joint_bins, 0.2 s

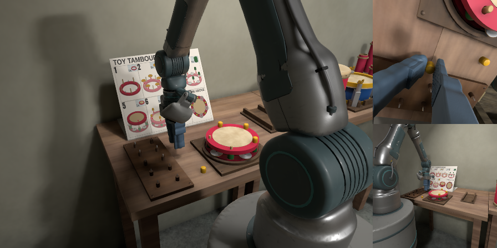R joints -15 27 120 0 39 -88, 451 115 45, -10 -2 -99, -97 -22 11, 15. Torso joints 45. Camera -230 273 491, 85 -23 -48, -27 -96 -1

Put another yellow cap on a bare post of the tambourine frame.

132 116 129 124 139 104 40 128
